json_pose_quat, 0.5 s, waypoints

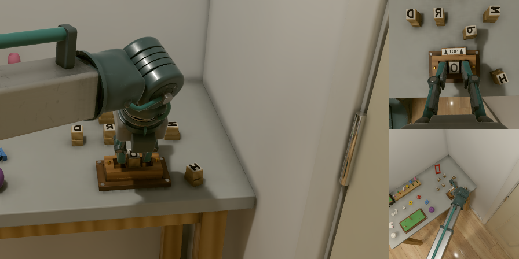R 708 517 51, 0 50 -87, 100 0 0, 28. Camera 587 -300 605, 22 82 -52, 97 -21 7
{"arm": {"position": [0.708, 0.517, 0.051], "rotation": [0.182, -0.683, -0.683, -0.183], "gripper": 0.028}}

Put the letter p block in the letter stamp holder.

{"arm": {"position": [0.741, 0.579, 0.070], "rotation": [0.190, -0.647, -0.718, -0.173], "gripper": 0.041}}
